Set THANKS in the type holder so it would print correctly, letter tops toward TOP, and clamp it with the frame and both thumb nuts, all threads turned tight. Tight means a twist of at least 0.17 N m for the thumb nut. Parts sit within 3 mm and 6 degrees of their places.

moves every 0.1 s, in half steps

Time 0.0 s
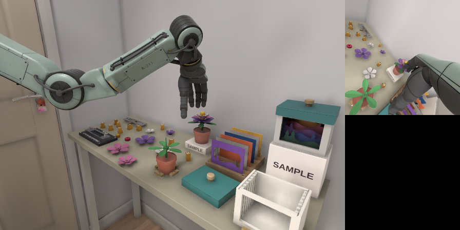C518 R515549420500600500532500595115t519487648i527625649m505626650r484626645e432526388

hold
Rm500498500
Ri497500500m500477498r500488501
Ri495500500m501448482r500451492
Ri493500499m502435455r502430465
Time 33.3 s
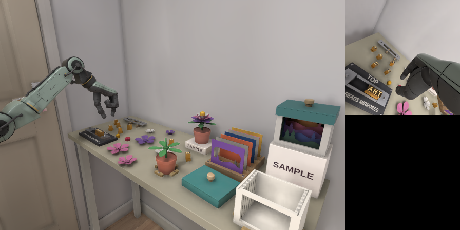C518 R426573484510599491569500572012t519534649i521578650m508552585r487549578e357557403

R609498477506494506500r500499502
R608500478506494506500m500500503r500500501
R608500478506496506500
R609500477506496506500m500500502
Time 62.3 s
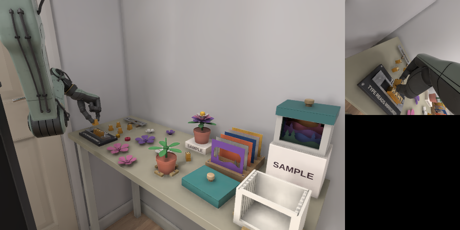C518 R399584496531592476564499577004t519539648i521571650m508554575r487551567e399555409

R491508492497526501500
hold
hold
hold
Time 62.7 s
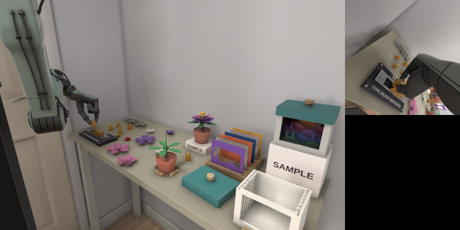C518 R398585495528592471572500569004t519539648i521571650m508554575r487551567e397554412

hold
R498508499502500501500
R499516497504500500500
R500520496
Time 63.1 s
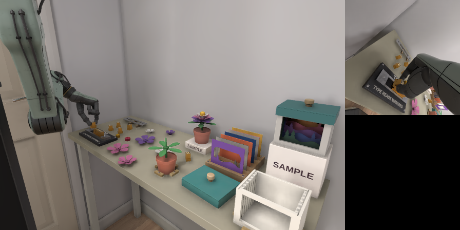C518 R398587495528592473572498569004t519539648i521571650m508554575r487551567e397554410

R499520497
R501520498
R503520499
R504518498
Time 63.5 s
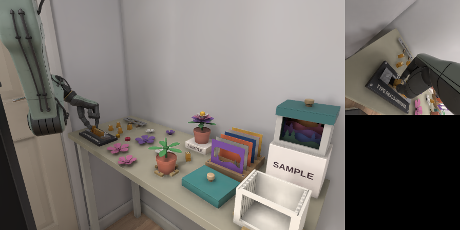C518 R398592494528592473572499569004t519539648i521571650m508554575r487551567e398555409

R502514497
R501512498
R501510498
hold
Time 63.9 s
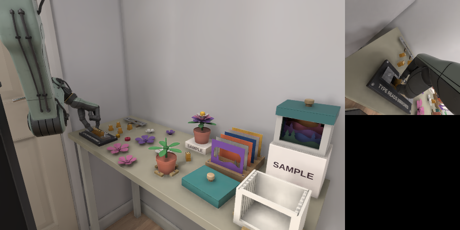C518 R399594494528592473572498569004t519540648i521571650m508554575r487551567e399555408

hold
R498500499
hold
Rt502511497i502489496r500501500
Rt501504499i501496499
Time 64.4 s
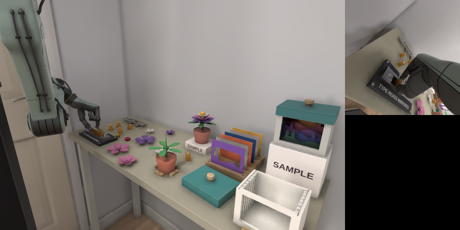C518 R399595494528592473572498569004t519540648i521571650m508554575r487551567e399555408

R498502499t500499500i500501500r500499500
R500500500r500499500
Rt500499500
R500498500t500499500i500500499
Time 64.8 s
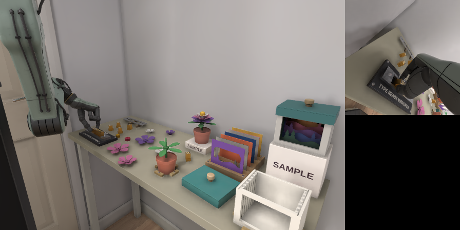C518 R399595494528592473572498569007t519538648i521573650m508554575r487550567e399555408

R501492498t500497500i499502500
R504470500502502501500t500496500i499504500
R515450502504506505500t500497500
R553458510515520514500t500499500m500500502r500499504
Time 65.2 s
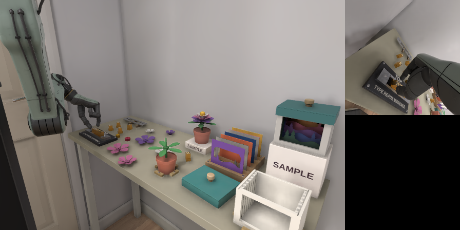C518 R400588494526593474573499568012t519534648i521576650m508554575r487550567e399555409

R593476514525534520500i500501500m500498509r500499506
R611490515531540522500m500499506r500498509
R606498515532540520500m500499509r500499507
R582508512526532514500m500500506r500499506
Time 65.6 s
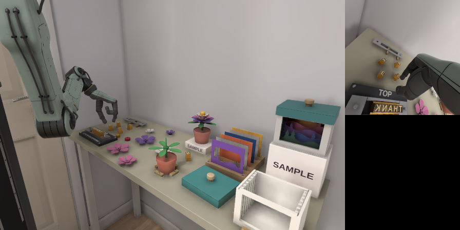C518 R421586498504600491590500544012t519534648i521578650m508552583r487548576e407556406

R552514507519522507500m500500506r500500503
R526510504511510502500
Rr500500501
R500502500501500498500m500500501
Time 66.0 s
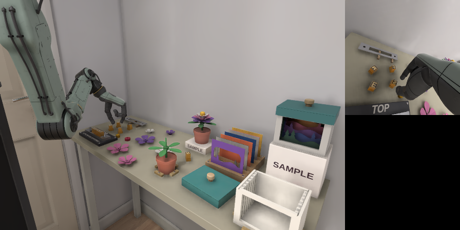C518 R428587500500600500594500535011t519534648i521578650m508552589r487548579e409557404

hold
hold
hold
R505518508
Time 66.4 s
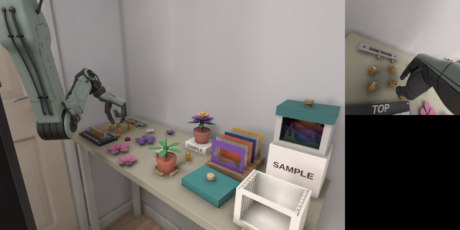C518 R428588500500600500594500535011t519534648i521578650m508552589r487548580e409557403

R508536517500498500500
R506542513
R501540506i500498500
R500526500t500504500i500494500
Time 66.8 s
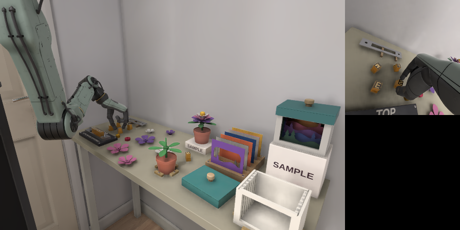C518 R429597502500600499593500536011t519535648i521577650m508552589r487548580e409557404

R500512500
Ri501494500
Rt500503500i501494500
Ri501495499
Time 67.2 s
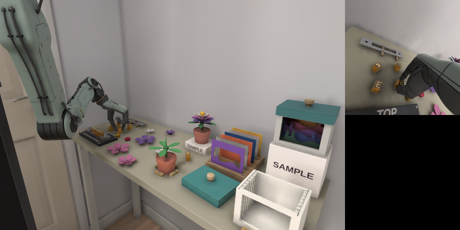C518 R429598503500600500593500536005t519537649i521571651m508552589r487548580e409557403

Rt501509498i501491497m500500497r500501497
R500496500t502515495i502487494m500499496r500500496
R500476500t502515495i502486495
R496450500500498500500t502516495i503485495m500500496r500500497
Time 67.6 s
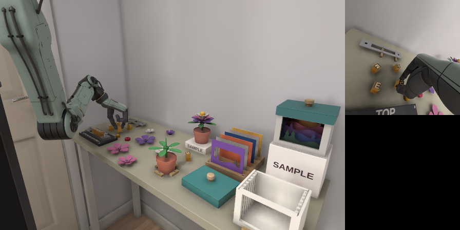C518 R429594503500600500593500536003t519539648i521570650m508552586r487548576e409557404

R474434496500490500500m500500496r500500497
R449432491500484500500m500500496r500500497
R422456489500474500500i502484495m500500496r500500497
R403484486500468500500t502515496m500500496r500501497
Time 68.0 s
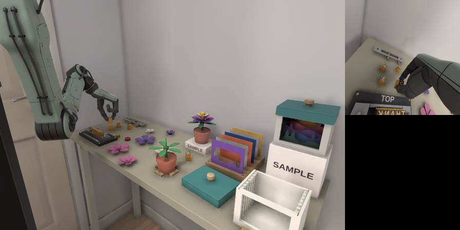C518 R416583501501600501586499550003t519539648i522570650m508552580r487549572e407557403

R399498484499466502500
R405502485499466502500m500501497r500501497
R426510489499474502500
R450514492499484502500
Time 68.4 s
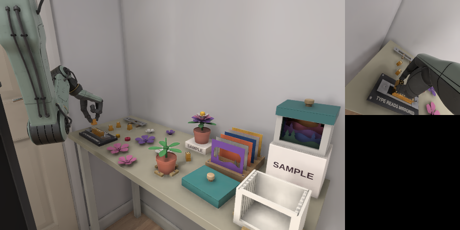C518 R397584498501600500574500568004t519539648i522570651m508553577r487550569e405558398

R474510496499492502500m500501498r500501498
hold
hold
hold
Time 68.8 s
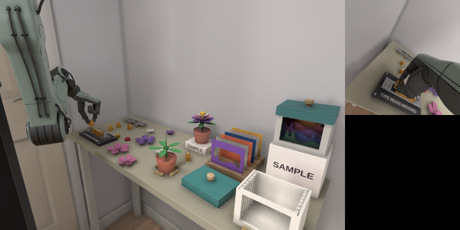C518 R395585497500600500572500569004t519539648i522570651m508554575r487551567e405558398

R500500500502500501500
hold
hold
hold
R502508501
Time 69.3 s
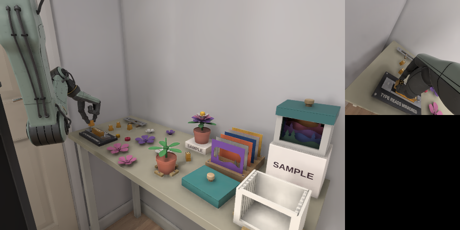C518 R395585497500600500572500569004t519539648i522570651m508554575r487551567e405558397

R502516501500502500500
R501520498
R501520498
R504516498
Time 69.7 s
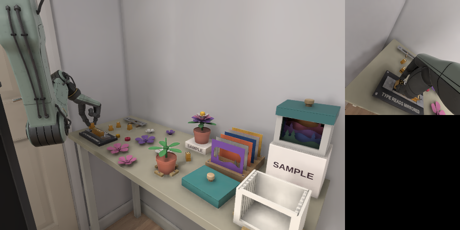C518 R396589497500600500573500569004t519539648i522570651m508554575r487551567e405558396

R505514496
R502514497
R500516500
R500514500
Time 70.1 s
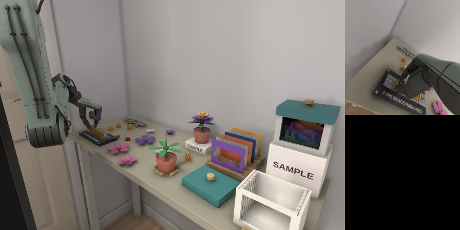C518 R396592497500600500573500569004t519539648i522570651m508554575r487551567e406558395

R500514500
Rt503515496r499501500
R500502500
hold
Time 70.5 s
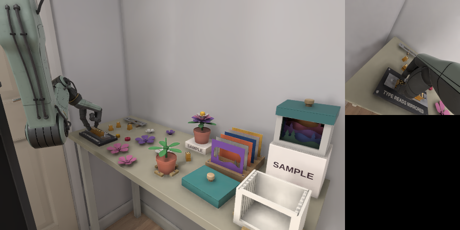C518 R396594497500600500573500569004t519539648i522570651m508554575r486551567e406558394

hold
Rt503514496i501488496
Rt502500501i499505501m500500502r500500501
Rt501479504i498525503m500500504r501499504
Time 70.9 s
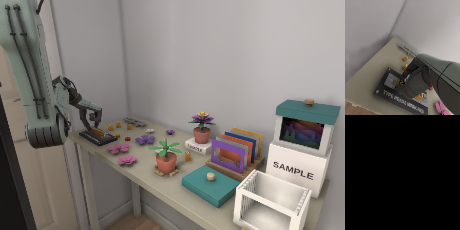C518 R396594497500600500573500569007t520538649i521573651m508554576r486552568e406558394

Rt498459502i497549499m500499510r501497507
Rt499458499i498541498m499499511r501498509
Rt500467495i501530495m499499509r500498508
Ri501513497m500500505r500499506
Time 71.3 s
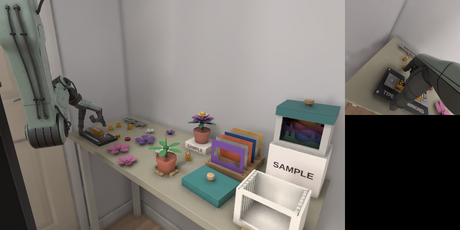C518 R396594497500600500573500569076t519492649i519622649m508552588r487548578e406558394

Rm500500502
Rr500500501
hold
R500496500t500507502i500498501
R500480500t500510501i500495501
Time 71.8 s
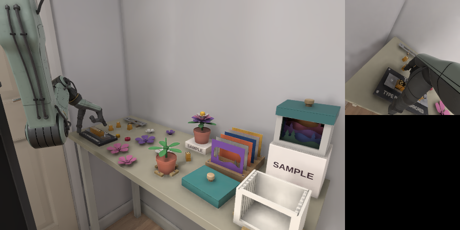C518 R396594497500600500573500569081t520488648i520623649m508552589r487548580e406558394

R505464503t500513501i500491501
R526464523t500512500i500490500
R548474544498498499500t500511500i500490500
R564486557498496499500t500510500i500490500
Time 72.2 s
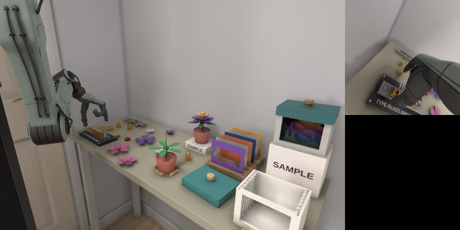C518 R402587502500600500572500569059t520504649i520611650m508552589r487548580e406558399

R569494563500496500500t500510495i500490499
R570498561t500511488i500489493
R569500560503496499500t501510484i501490487
R570500561i502491483
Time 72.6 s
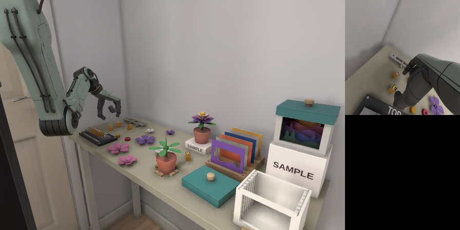C518 R417586516499600500570501571037t520518638i520596643m508552589r487548580e408555409

R569500563501496498500t501505491i502491487
R569500563t501505495i501496493
R569502563503496499500t501503497i499502503
R565508558t501505498i500500501m500500499r500500499
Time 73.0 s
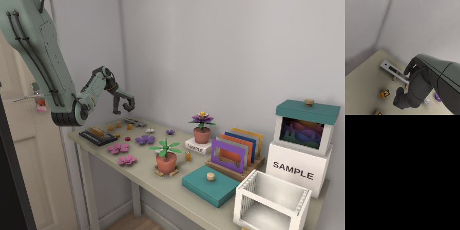C518 R433587530500600500568501573027t522524629i522589631m508552589r487548580e412551421

R558514551501498498500t500498500i501498499m500500501r500501500
R540522534501498498500t500501500i501496497
R520526520t500501500i500498498m500500499r500500499
R507520507t500501500m500500499r500499500
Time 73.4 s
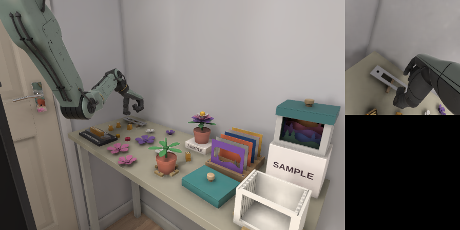C518 R442591538500600499567501574025t522525629i522587630m508552590r487549579e416548428

Rm500500499
Rm500500501r500500501
hold
hold
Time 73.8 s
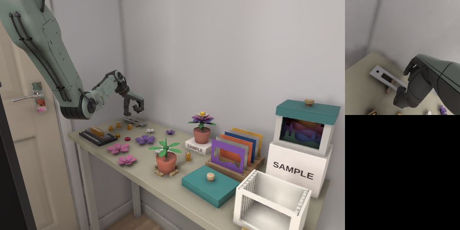C518 R443592538500600500567500574025t522526629i522587630m508552589r487548580e416548428

R496514507
R494528513
R493532515
R495534511
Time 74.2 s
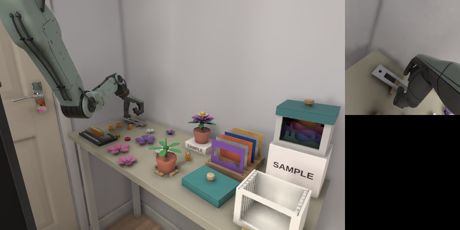C518 R442597540500600500567500574025t522526629i522587630m508552590r487548580e416547429

R498532506
R499528502
R500520500
R500512500
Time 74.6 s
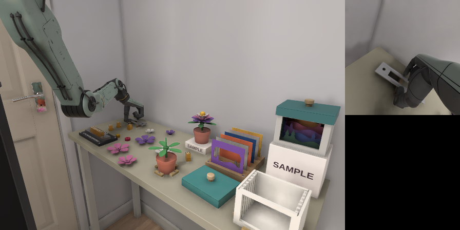C518 R441603541500600500567500574025t522526629i522587630m508552590r487548580e416547430

hold
hold
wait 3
Rt500504500i500497501
Rt500505500i500496501
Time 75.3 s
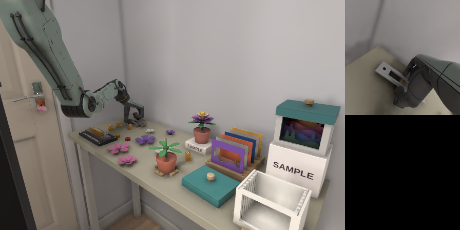C518 R441604541500600500567500574024t522526629i522586630m508552590r487548580e416547430

Ri500495500
Rt500499500i500499500
Rt500505498i501493497m500500498r500500498
Rt501512495i502487494m500499496r500500496
Rt501511496i502489495
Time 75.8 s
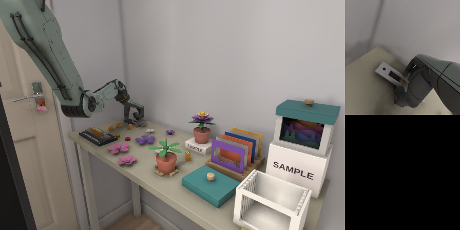C518 R441604541500600500567500574021t522528629i523583630m508552588r487548578e416547430

Rt501513496i502487495m500500496r500500496
Rt501514496m500500496r500500497
Ri502486495m500500496r500500497
Rt501515495m500500496r500501497
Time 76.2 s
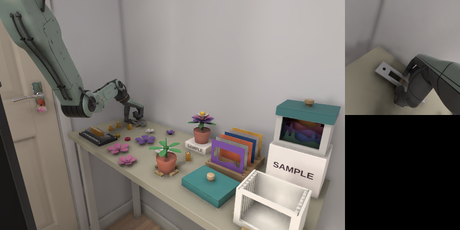C518 R441604541500600500567500574020t522528629i523583630m508552583r487548574e416547430

hold
Rt502516494i503485493m500501497r500501497
R501498498
R501494498t502517494i503484493m500501498r500501498
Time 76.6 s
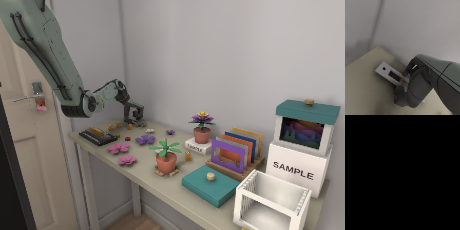C518 R441604541500600500567500574021t523528629i523583631m508553579r487550570e416547430

R498480499
R497456498t501519493i503482492m500501498r500501498
R487446483499500502500
R472446461495500504500t501520492i503481492r500501499
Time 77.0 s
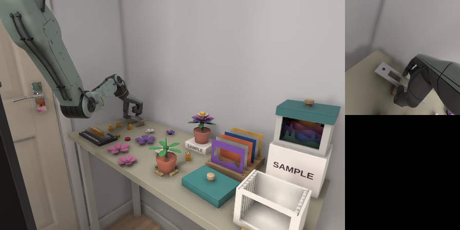C518 R440596539500600500567500574021t523528629i523583631m508554577r487551568e415548428

R458460443494500506500
R450478433494500506500
R448494429492500505500
R449500428491500506500
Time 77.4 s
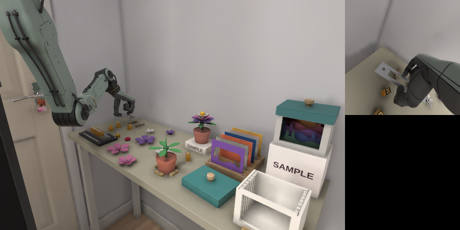C518 R430590525496600496567505574021t523528630i523583631m508554577r487551568e412552418

R447500426491500506500
R447500426491502506500
R446500428491502506500
R446502428493500507500
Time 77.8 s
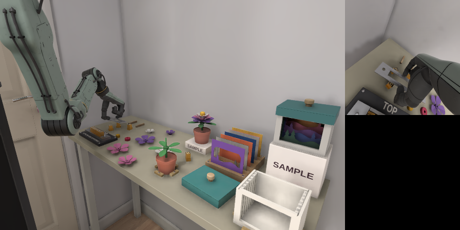C518 R418590509492599491567512573021t523528630i523583631m508554577r487551568e409556407

R449502428493500507500
R449504428491500506500
R454508438491500506500
R465516454494500506500
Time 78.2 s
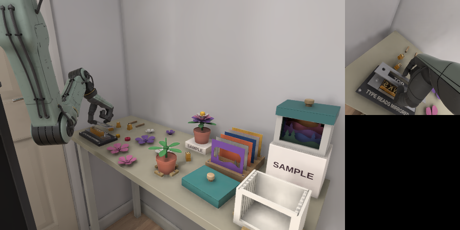C518 R407591493488598487567518572021t523528630i523583631m508554577r487551568e409558396

R480516471495500504500
R493508489
hold
hold
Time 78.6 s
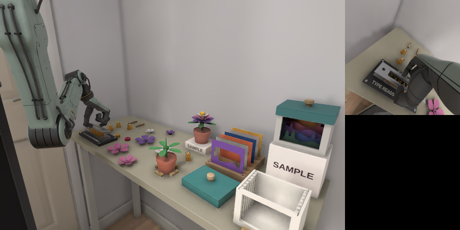C518 R404593490486598485566521572021t523528630i523583631m508554577r487551568e409559393

hold
hold
R500502500503502502500
R500508500504502505500
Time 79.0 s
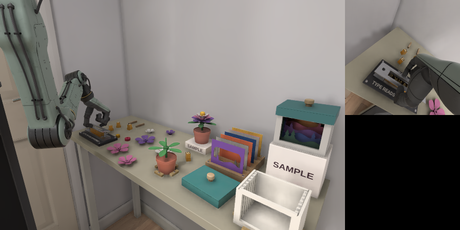C518 R404594490485598486567521572021t523528630i523583631m508554577r487551568e409559393

R501510498
R503508499
R500504500
R497500498503500499500
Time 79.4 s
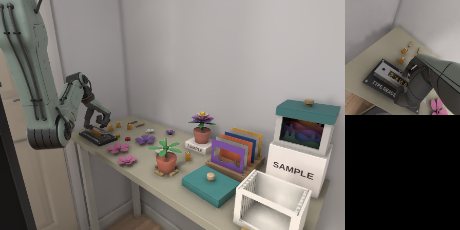C518 R404595490484598487566521572021t523528630i523583631m508554577r487551568e409559392

R496500495506500494500
R496500495511500490500
R496500495515500488500
R498500496516500486500
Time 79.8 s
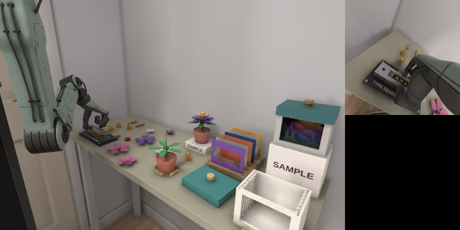C518 R403595489491600496568509573021t523528629i523583631m508554577r487551568e410559387

R498502496513500487500
R498504499511500490500
R500504500506500494500
R502502501
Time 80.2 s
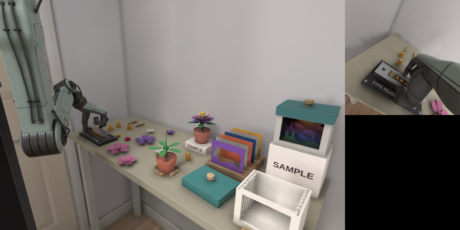C518 R404596489498600502568500573021t523528629i523583631m508554577r487551568e411559382

R502502501
hold
hold
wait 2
R500498500502500501500
